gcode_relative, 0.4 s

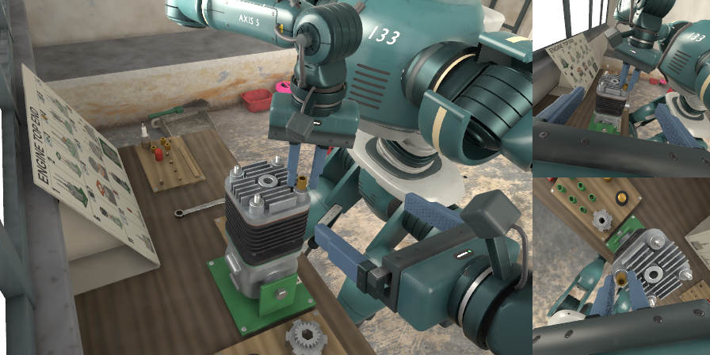R 288 142 1000, 2 1 -100, 84 -54 1, 21. L 311 305 1072, 1 -97 -26, -100 -1 0, 110. Base. Camera 563 511 1366, -39 -67 -63, -89 45 6

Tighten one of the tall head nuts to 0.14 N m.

T1 G91 G1 X0.0 Y0.3 Z0.2 A-0.1 B-0.1 C1.5 S21.1
